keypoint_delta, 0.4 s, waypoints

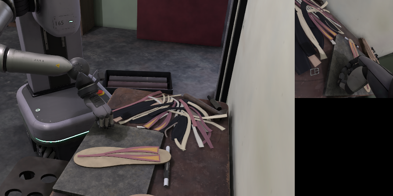R -116 591 748, 0 100 0, 72 0 -69, 0, tips 14 30 90, 16 45 91, 5 37 56, -8 35 50. Camera 607, 2 54 84, 100 -3 0

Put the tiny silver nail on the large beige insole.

R500487500497499502503499496t501502500i501498499m500500500r500500500
